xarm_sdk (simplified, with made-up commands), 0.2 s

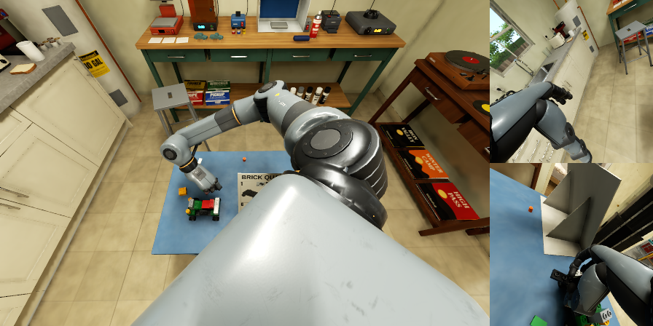R 389 -154 96, 1 0 -100, -100 -9 -1, 3, tips 17 32 107, 25 57 109, 6 45 64, -14 42 57. L 433 471 414, 1 0 -100, -100 0 -1, 96, tips 17 13 122, 29 -106 123, 6 -107 125, -18 -107 121. Base. Head -46 58. Camera 98 -50 719, 37 -39 -85, -72 -69 0
right.set_servo_cartesian([389.4, -154.3, 96.3, -179.3, -0.1, -84.8])
right.set_gripper_position(25)
right.move_thumb(16.5, 31.7, 107.4)
right.move_index(24.9, 57.4, 109.1)
right.move_middle(5.6, 44.8, 63.7)
right.move_ring(-13.5, 42.4, 56.6)
left.set_servo_cartesian([433.1, 470.7, 413.6, -179.5, 0.1, -90.1])
left.set_gripper_position(850)
left.move_thumb(16.9, 12.7, 122.0)
left.move_index(29.1, -106.0, 123.5)
left.move_middle(5.6, -106.9, 124.6)
left.move_ring(-18.0, -107.0, 121.0)
base.move(0.0, 0.0, 0.0)
head.move(-46.4, 57.7)

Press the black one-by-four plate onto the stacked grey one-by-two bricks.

right.set_servo_cartesian([389.3, -103.4, 111.2, -179.7, -0.4, -71.3])
right.set_gripper_position(0)
right.move_thumb(18.2, 41.5, 102.9)
right.move_index(23.9, 47.7, 103.6)
right.move_middle(5.6, 44.8, 63.6)
right.move_ring(-13.3, 41.7, 57.0)
left.set_servo_cartesian([433.2, 471.0, 413.4, -179.4, 0.0, -90.1])
base.move(0.1, 0.0, 0.0)
